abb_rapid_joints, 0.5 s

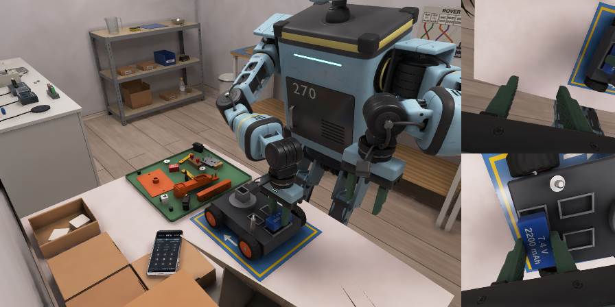R joints 79 -12 -82 67 -116 92 77, 409 139 900, -1 0 -100, 0 -100 0, 33. L joints 105 72 -88 125 92 -93 53, 363 336 1052, 0 1 -100, 2 -100 -1, 55. Torso joints 496. Base. Camera 945 579 1517, -55 -66 -51, -76 65 -2
T_ROB_R: MoveAbsJ [78.8,-12.0,-82.2,67.1,-116.1,92.3,77.2], vmax, fine, tool0;
T_ROB_R: g_MoveTo 33.2;
T_ROB_L: MoveAbsJ [105.2,72.4,-88.4,124.8,92.4,-92.8,53.4], vmax, fine, tool0;
T_ROB_L: g_MoveTo 54.5;
Set_torso [495.6];
Set_base [0.0,0.0,0.0];

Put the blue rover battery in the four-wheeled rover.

T_ROB_R: MoveAbsJ [78.1,-12.2,-83.0,65.9,-117.1,90.8,76.9], vmax, fine, tool0;
T_ROB_R: g_MoveTo 1.0;
Set_base [0.0,0.1,0.0];
